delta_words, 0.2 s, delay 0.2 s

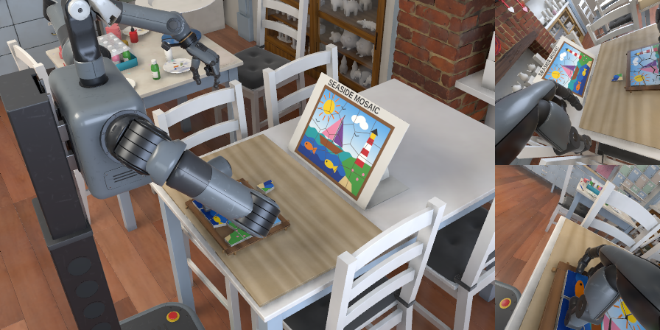R -206 1144 1360, -10 99 -3, -31 0 95, 26, tips 17 17 108, 27 76 109, 6 44 64, -13 42 56. L -184 885 1684, 0 100 0, -96 0 29, 30, tips 16 -15 124, 26 -78 125, 6 -44 75, -13 -40 66. Base. Camera 1903, -3 59 80, 100 6 0

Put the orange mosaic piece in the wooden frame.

R right 0 open 1t500498500i500502500m500500500r500500500 L right 0t500500500i500500500m500500500r500500500 B500500500
